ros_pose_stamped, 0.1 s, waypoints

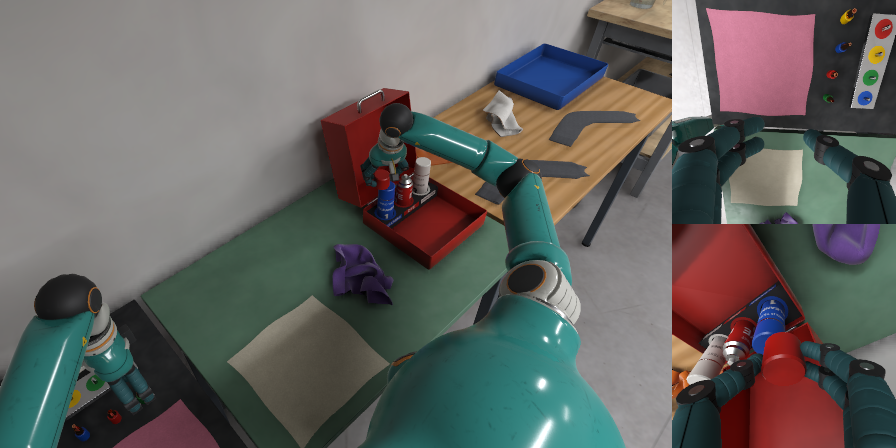R 568 -400 185, 29 -18 -94, 53 85 0, 33, tips 0 -27 145, 12 24 146, -12 23 146. L 449 336 238, -1 -1 -100, 100 0 -1, 39, tips 0 29 146, 12 -28 147, -12 -28 147. Base. Camera -43 319 948, 53 -48 -70, -69 -73 -2
right_pose: {position: {x: 0.5679, y: -0.3996, z: 0.1854}, orientation: {x: 0.271, y: 0.947, z: -0.049, w: 0.165}}
right_gripper: {position: 0.0334}
right_thumb: {thumb_x: 0.0000, thumb_y: -0.0270, thumb_z: 0.1448}
right_index: {index_x: 0.0115, index_y: 0.0238, index_z: 0.1461}
right_middle: {middle_x: -0.0115, middle_y: 0.0233, middle_z: 0.1460}
left_pose: {position: {x: 0.4494, y: 0.3356, z: 0.2381}, orientation: {x: 0.709, y: 0.705, z: -0.004, w: 0.000}}
left_gripper: {position: 0.0395}
left_thumb: {thumb_x: 0.0000, thumb_y: 0.0287, thumb_z: 0.1457}
left_index: {index_x: 0.0115, index_y: -0.0279, index_z: 0.1466}
left_middle: {middle_x: -0.0115, middle_y: -0.0279, middle_z: 0.1466}
base: {forward: 0.0000, left: 0.0000, turn_left: 0.000}

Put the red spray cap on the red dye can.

right_pose: {position: {x: 0.5699, y: -0.4758, z: 0.1820}, orientation: {x: 0.359, y: 0.917, z: -0.068, w: 0.158}}
right_gripper: {position: 0.0186}
right_thumb: {thumb_x: 0.0000, thumb_y: -0.0059, thumb_z: 0.1373}
right_index: {index_x: 0.0115, index_y: 0.0067, index_z: 0.1404}
right_middle: {middle_x: -0.0115, middle_y: 0.0055, middle_z: 0.1403}
left_pose: {position: {x: 0.4490, y: 0.3355, z: 0.2382}, orientation: {x: 0.709, y: 0.705, z: -0.004, w: 0.000}}
left_gripper: {position: 0.0398}
left_thumb: {thumb_x: 0.0000, thumb_y: 0.0290, thumb_z: 0.1458}
left_index: {index_x: 0.0115, index_y: -0.0282, index_z: 0.1467}
left_middle: {middle_x: -0.0115, middle_y: -0.0282, middle_z: 0.1467}
